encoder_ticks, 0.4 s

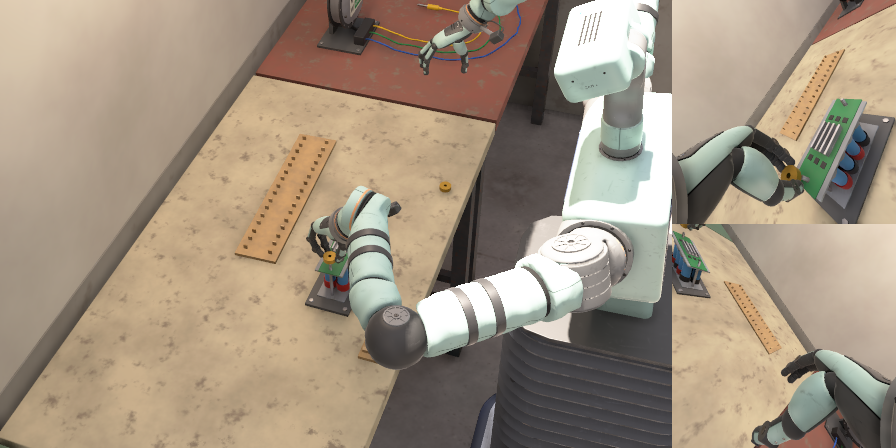R joints 33 122 -35 123 116 -38 21, 418 -391 194, 0 0 -100, 96 27 0, 67, tips 12 -1 104, 18 79 105, 3 79 105. L joints 82 65 -72 118 79 -72 78, 506 133 132, 0 0 -100, -93 36 0, 19, tips 12 -22 104, 18 -52 106, 4 -55 105. Torso joints 247. Base. Camera 71 1237 1422, 25 -65 -71, -95 -31 -5
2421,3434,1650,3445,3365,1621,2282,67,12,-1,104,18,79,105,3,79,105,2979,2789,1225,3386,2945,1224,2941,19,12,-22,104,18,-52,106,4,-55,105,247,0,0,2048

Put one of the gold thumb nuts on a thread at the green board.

2421,3434,1650,3445,3365,1621,2282,67,12,0,105,18,79,105,3,80,105,2961,2788,1233,3368,2958,1263,2916,3,13,-32,102,18,-45,104,4,-52,104,247,0,0,2048
